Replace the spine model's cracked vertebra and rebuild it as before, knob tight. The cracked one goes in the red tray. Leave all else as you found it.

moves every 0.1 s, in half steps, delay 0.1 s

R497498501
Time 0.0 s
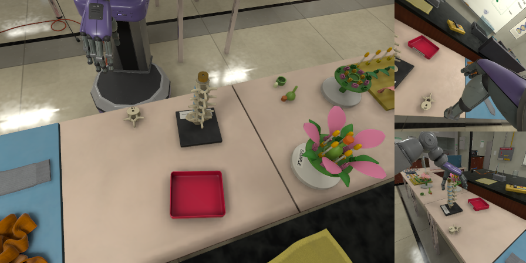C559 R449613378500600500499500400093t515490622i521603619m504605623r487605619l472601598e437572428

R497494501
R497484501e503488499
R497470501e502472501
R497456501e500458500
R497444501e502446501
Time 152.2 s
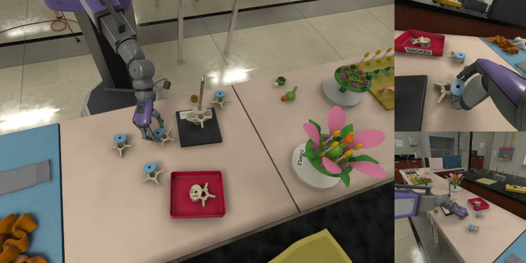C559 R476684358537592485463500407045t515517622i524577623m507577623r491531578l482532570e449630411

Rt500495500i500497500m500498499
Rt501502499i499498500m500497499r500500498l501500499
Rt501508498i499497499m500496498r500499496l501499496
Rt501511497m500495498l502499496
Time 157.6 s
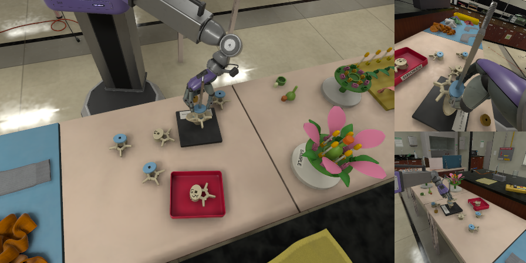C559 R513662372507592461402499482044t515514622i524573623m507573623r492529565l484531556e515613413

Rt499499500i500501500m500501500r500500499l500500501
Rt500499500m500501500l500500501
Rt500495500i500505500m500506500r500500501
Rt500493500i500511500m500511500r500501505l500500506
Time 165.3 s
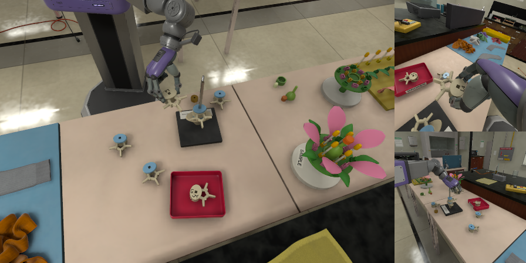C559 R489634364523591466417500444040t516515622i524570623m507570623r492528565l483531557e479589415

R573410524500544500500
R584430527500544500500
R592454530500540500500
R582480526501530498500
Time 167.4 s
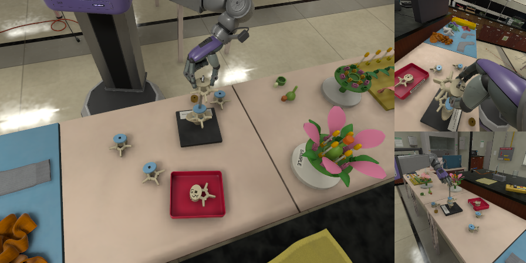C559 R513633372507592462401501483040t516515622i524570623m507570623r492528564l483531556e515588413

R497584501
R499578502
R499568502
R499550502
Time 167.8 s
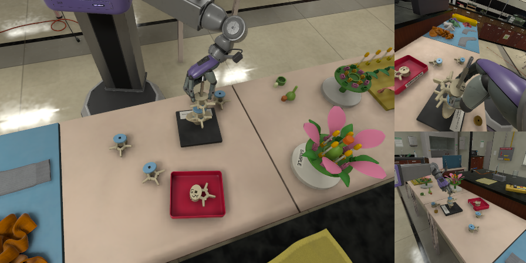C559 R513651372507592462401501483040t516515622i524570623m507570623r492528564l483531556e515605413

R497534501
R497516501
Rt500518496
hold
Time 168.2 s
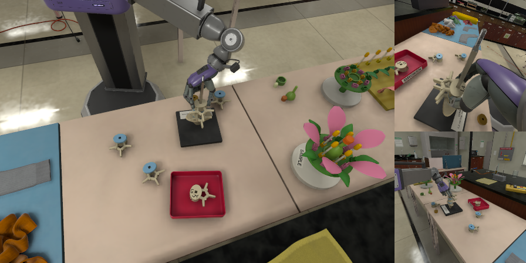C559 R513658372507592462401501483040t516515622i524570623m507570623r492528564l483531556e515609413

hold
Rt500509498i499495499m500494498r500500499
Rt501500500i500501500m500499500r500500501l500501500
Rt500499500m500501500r499500500l499500500
Rt500499500r500500499l500499500
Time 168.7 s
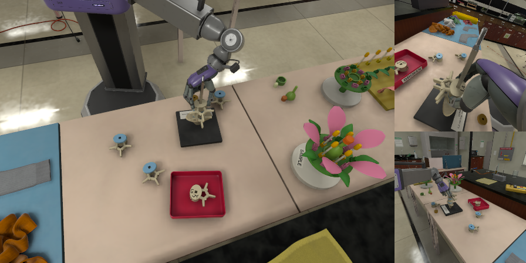C559 R513658372507592462401501483041t516515622i524571623m507571623r492528565l483531556e515609413

Rt500499500i500501500m500501500r500500499l500499500
Rt500499500m500501500l501500500
Rt500495500i500505500m500505500r500500501l501500501
Rt499493499i500511500m500512499r500500504l500500502
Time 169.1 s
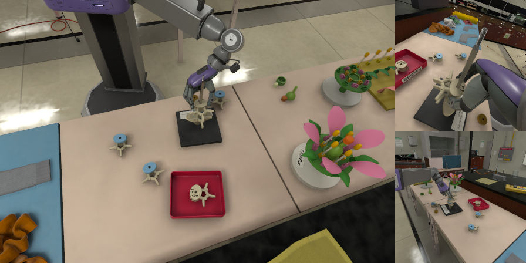C559 R513658372507592462401501483045t516513622i524573623m507573623r492528564l483530556e515609413

Rt499491499i500513500m500514499r499502509l499501507
Rt499495500i499510500m500510500r499501507l500500509
Rt500499500r499502508l500502510
Rt500502500r500502506l500502508
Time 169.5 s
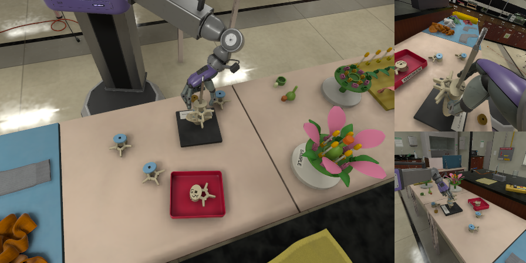C559 R513658372507592462401501483066t515504622i524585623m507586623r492529572l482531562e515609413

R497496507t500503500i500501500r500501503
R495492522r500501502
R495500544l500500502
R499516570
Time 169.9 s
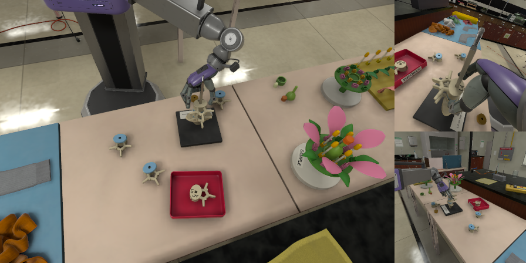C559 R513657374507592462401501483066t515507622i524588623m507587623r491531578l482532569e515608414

R515538588500502500500
R538552596498504499500
R560558591497504501500r500500499
R578558584
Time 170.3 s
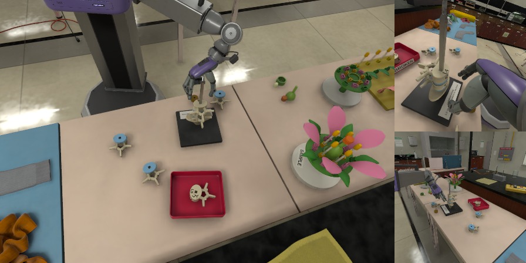C559 R516663388507592461401501484065t515508622i524588623m507587623r491531579l482532570e517613427

R582554576500502500500
R581550569498502499500
R566542558
R545534542
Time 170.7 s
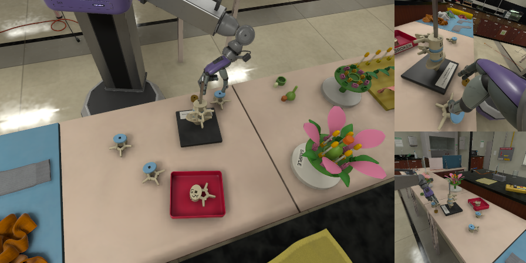C559 R531674403506591460401500486065t515508622i524588623m507587623r491531579l482532570e532623439

R522520523
R508508510
hold
hold
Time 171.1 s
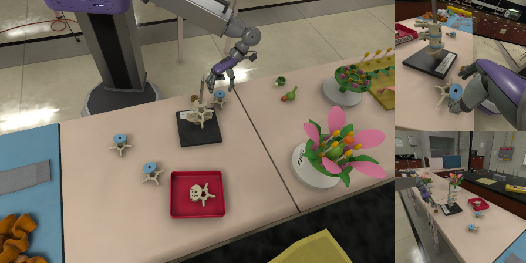C559 R537679409506591459401500486065t515508622i524588623m507587623r491531579l482532570e538628444

hold
hold
hold
R496500498
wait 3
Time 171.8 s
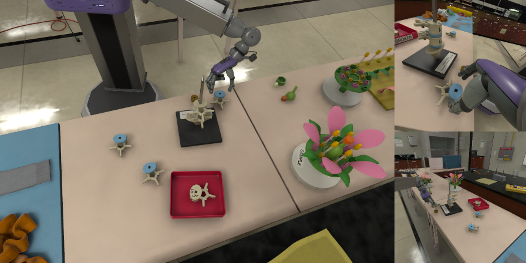C559 R537679409506591459401500486065t515508622i524588623m507587623r491531579l482532570e538628444

R498508499
R498516499
R498524499
R498522499500498500500
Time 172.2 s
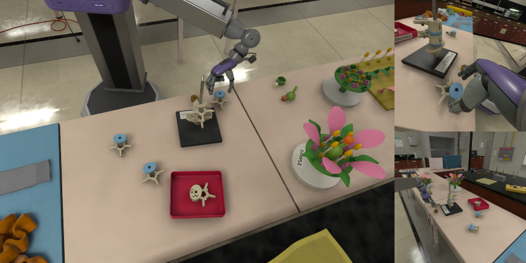C559 R537681409506591459401500486065t515508622i524588623m507587623r491531579l482532570e538629444

R498516499
hold
hold
hold
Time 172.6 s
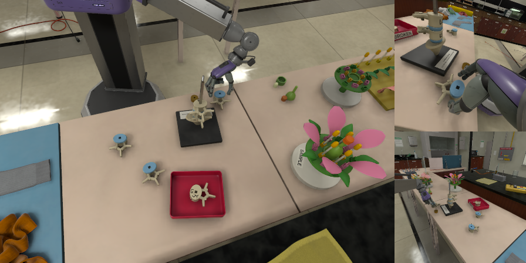C559 R537684409506591460401500485065t515508622i524588623m507587623r491531579l482532570e538632444

Rt500501500i500498500m500498500
Rt500505500i500494500m500495500
Rt500508500i500491500m500492500
Rt500510500i500490500m500490500
Rt500509500i500489500m500489500
Ri500489500m500489500
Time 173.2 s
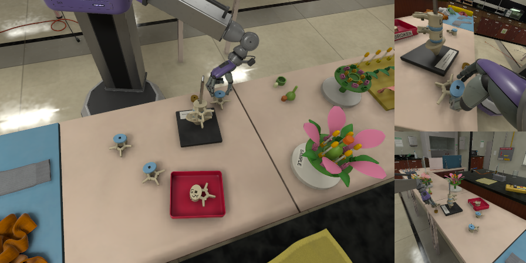C559 R537684409506591460401500485047t515516622i524578623m507578623r491531579l482532570e538632444

Rt500494500i500499500m500499500
Rt500500499i500500499m499499499r500500498
Rt501507498i499499499m499498498r500499496l501499497
Rt501513498i499493499m499492498l501499496
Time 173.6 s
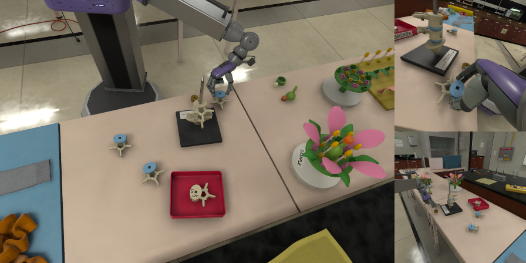C559 R537684409506591460401500485045t515514622i524574623m506574623r491532578l482532570e537632444

R500496500m500492498r500499496l502499496
R498484499i500492500r500499496l502499496
R496468498t500511498r500499496l501500496
R489442486r500499496l501499496
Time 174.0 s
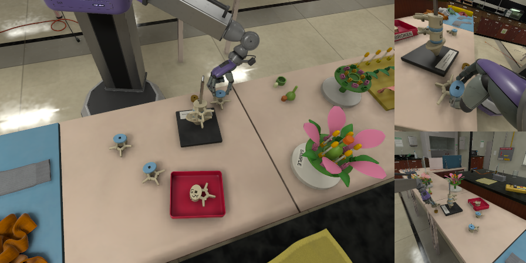C559 R537682409506591460401500485042t516516622i524573623m506573623r492530574l484531565e538632444

R481422474r500499496l501499496
R471406463r500499496l501500496
R462398457t500507499i499495499m500495499r500499496
R457392454500498500500r500499496
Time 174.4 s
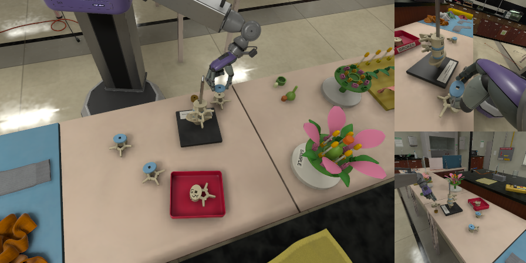C559 R533668404506591460401500485042t515516622i524573623m506573623r492529570l484530559e535620441

R455392458t500508499r500500496l500501499
R455390460t500510498r500500496l500501499
R456388461t500511498i499494499m500494499
R456388461t500512498r500500497
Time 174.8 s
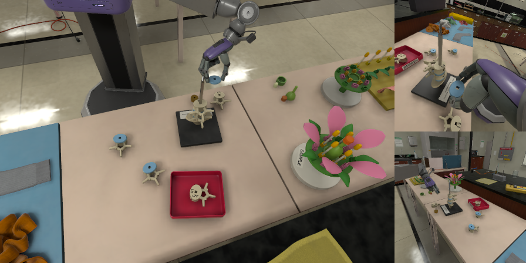C559 R525647396507592460401500484042t515516622i524573623m506573623r492529566l484531557e526603434

R458390457498498499500r500500497
R459396451
R461400441
R468420431499500502500
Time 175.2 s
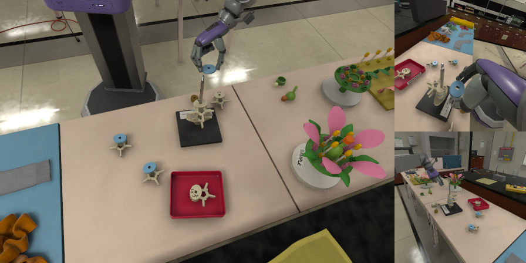C559 R518627387508591460401501483042t515516622i523572623m506573623r492528565l483531556e519585428

R475444423
R486474434
R492494455
R495504478
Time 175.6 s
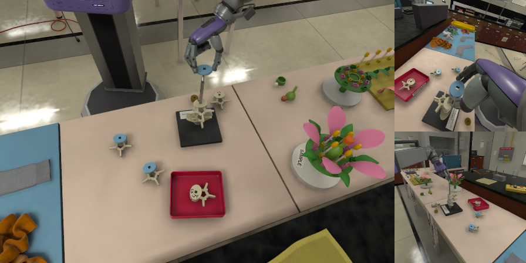C559 R514618374507592460401500483042t515516622i523572623m506573623r492528565l483531556e515575416

R497502492
hold
hold
hold
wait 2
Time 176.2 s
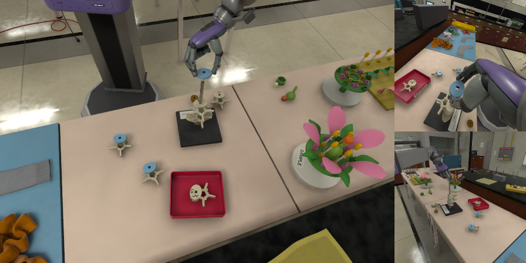C559 R514619372507591460401500483042t515516622i523572623m506573623r492528565l483531556e515576413

R499498502
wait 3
R495504502500498500500
R495508502500496500500
R495514502500496500500
R497518501
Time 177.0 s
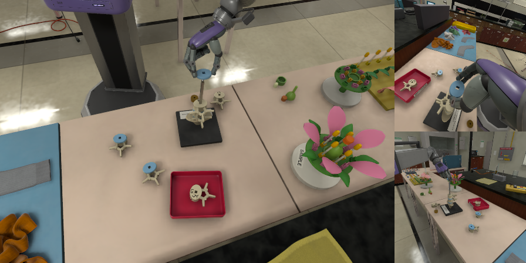C559 R514620372507591460402500482042t515516622i523572623m506573623r492528565l483531556e515577414

R497534501
R497548501
R497566501
R497578501
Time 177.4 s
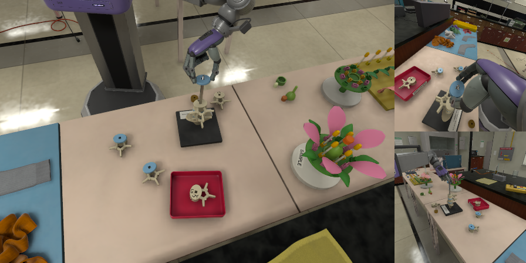C559 R513627372507591460402500481042t515516622i523572623m506573623r492528565l483531556e514582414

R497586501
R497586501
R497578501
R497568501
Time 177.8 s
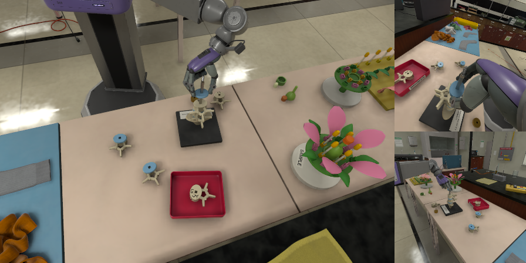C559 R513643372507591460402500481042t515516622i523572623m506573623r492528565l483531556e515595414

R497550501
R497532501
R497514501
hold
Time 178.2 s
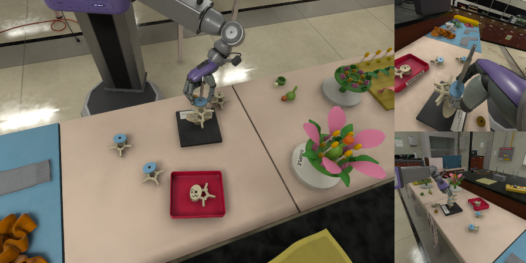C559 R513653372507591460402500481042t515516622i523572623m506572623r492528565l483531556e515605414

hold
Rt500509499i500495500m500495499
Rt500503500i500498500m500498500r500500499l500500501
Rt500499500i500501500m500501500r500500499l500500499
R500500500r499500500l501500500
Ri500501500m500501500r499500500l501500500
Rt500499500i500501500m500501500r500500501l500500501
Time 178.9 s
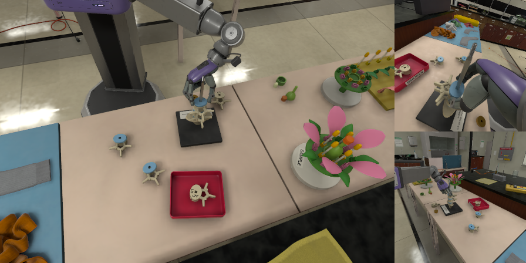C559 R513653372507591460402500481045t515514622i524574623m506574623r492528565l483531556e515605414

R497498501t500497500i500503500m500503500r501500500
Rt500493500i500509500m500510500r500500503l500500502
Rt500492500i500511500m500512500r500501506l500499506
Rt500496500l499500510
Rt499500500r500500505l499500506
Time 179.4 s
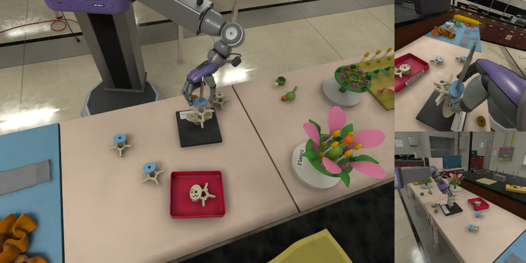C559 R513653373507591460402500481059t515508622i524582623m506582623r492529568l483531558e515605414

Rt500503500r499501503l500500505
Rt500502500r499501503l500500504
R497492512r500501503l500500504
R493490525r500501503
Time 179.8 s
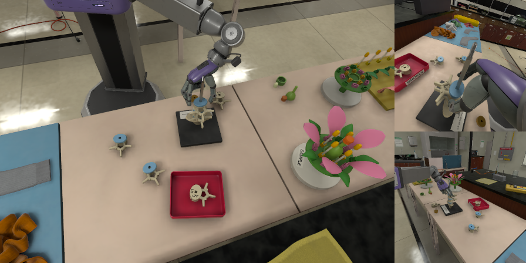C559 R513653373507591460402500481063t515509622i524586623m506587623r491530575l482531567e515605414

R492498551r500501502l500501502
R493514574r499501502
R506536588l500501502
R523554589500502500500l500501502
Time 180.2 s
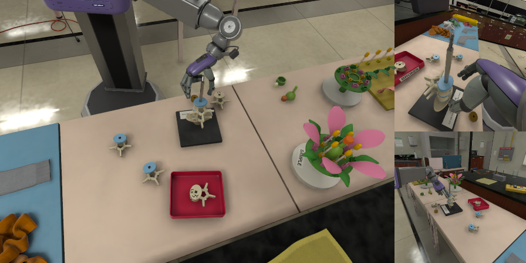C559 R513654383508591460402500481062t515509622i524586623m506587623r491531578l482531569e513605422

R544566583
R558568575501504498500
R569566566503504499500
R574564560
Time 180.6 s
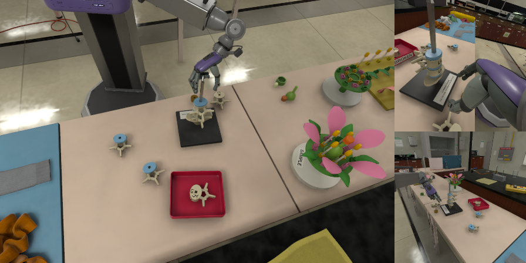C559 R521666398507591459401500483062t515509622i524586623m506587623r491531578l481532570e520615435

R571562552502502501500
R561556545
R544546533
R526532520501500498500
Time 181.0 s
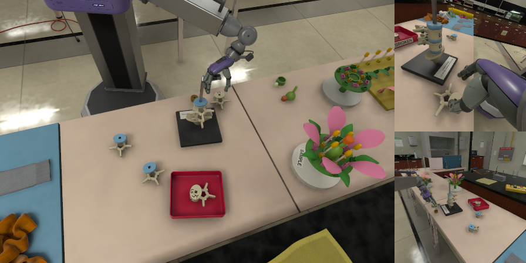C559 R534678408506591460401499484062t515509622i524586623m506587623r491531578l481532570e533626443

R511516509
hold
hold
hold
hold
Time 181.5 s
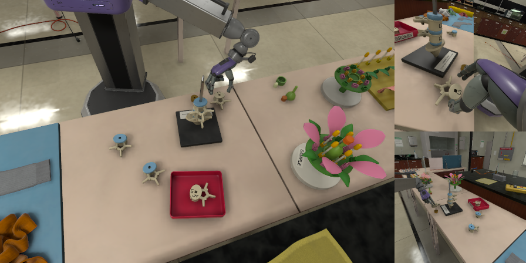C559 R537681410506591460401500484062t515509622i524586623m506587623r491531578l481532570e537630445

hold
hold
R498498499
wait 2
R498506499
R498516499
R498526499500498500500
R498530499
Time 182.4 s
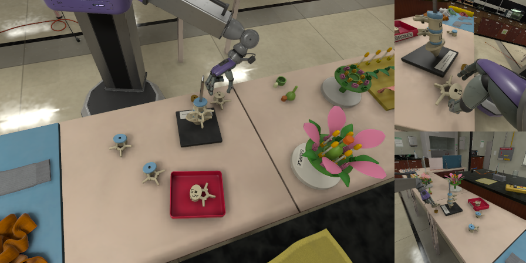C559 R537682409506591460401500484062t515509622i524586623m506587623r491531578l481532570e537631445

R498528499
R498524499
R498514499
hold
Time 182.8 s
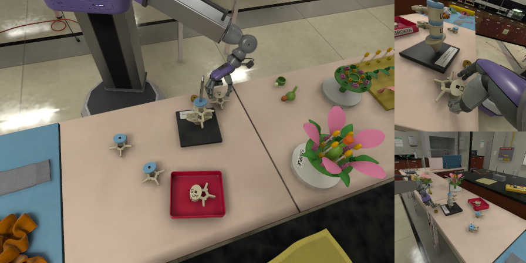C559 R537688409507591460401500483062t515509622i524586623m506587623r491531578l481532570e537636445

hold
hold
Rt500504500i500497500m500496500
Rt500507500i500493500m500493500
Rt500510500i500490500m500490500
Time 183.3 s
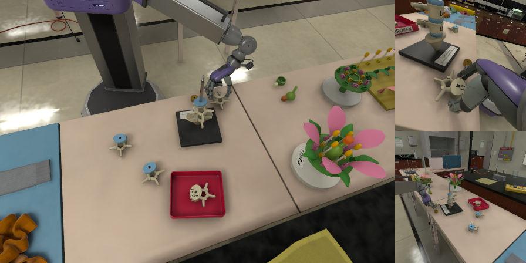C559 R537689409507591460401500483059t515510622i524584623m506585623r491531578l481532570e537637445

Rt500510500i500489500m500489500
Ri500489500m500489500
Rt500505500i500494500m500494500
Rt500497499i500497499m500498499
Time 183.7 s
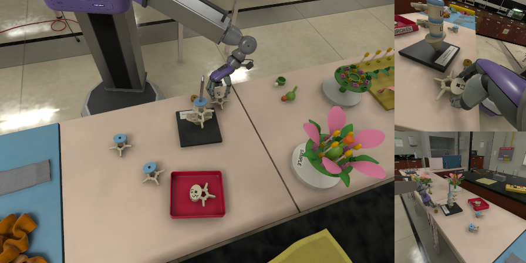C559 R537689409507591460401500483041t515518623i524573623m506573624r491531578l481532570e537637445

Rt501505498i499495499m500496498r501499497l501500498
Rt501513496i499492498m500493497r501499496l502499496
Rt502517496m500493498
R498490499t501518496i499490499m500491498r500499496l502500496
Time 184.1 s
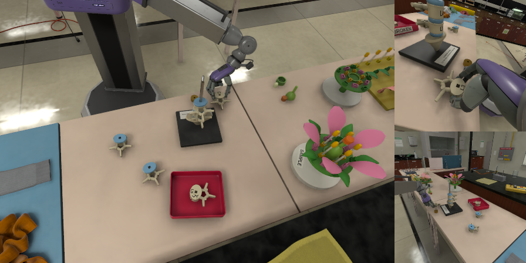C559 R537689409507591460401500483039t515517621i524571623m506571622r492531576l482531568e537637445

R498476499r500499496l502500496
R498452499r500499496
R495424496r500499496l501499496
R493400490r500499496l500499496
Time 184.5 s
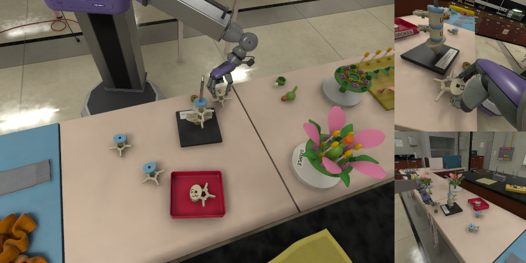C559 R537683409507591460401500483038t515518622i524571623m506571623r492530572l484531563e537633444

R490384484
R489376480r500499496l500500498
R487376476r500499496l500501498
R484376473
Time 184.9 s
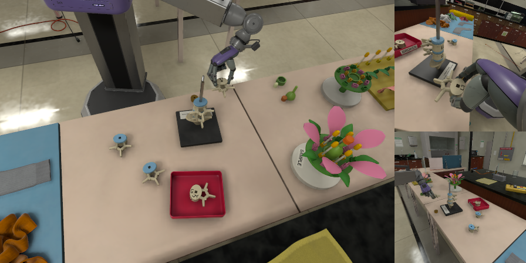C559 R535662406507591460401500483038t515518622i524571623m506571623r492528568l484530559e535616442

R482378468t502518496r500500497l500501498
R480378462
R480382458
R476386452r500501498
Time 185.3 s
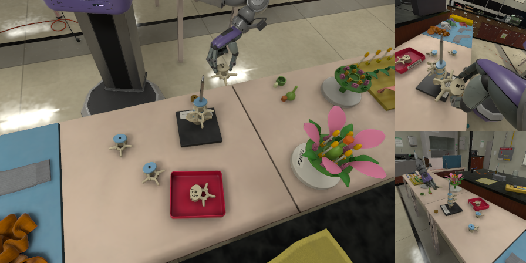C559 R532639400507592460401500483038t515518622i524571623m506571623r492528565l483531556e532595438

R468392444
R457402435
R447420423
R439442417
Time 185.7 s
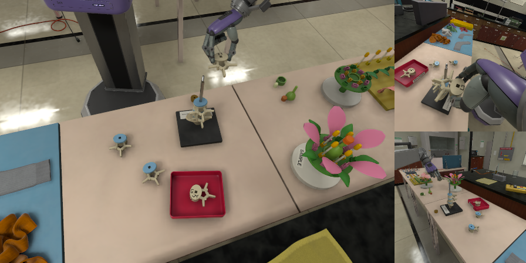C559 R526619389507592460401500483038t515518622i524571623m506571623r492529564l483531556e527578429

R434468418
R443494432
R458512452
R478516477
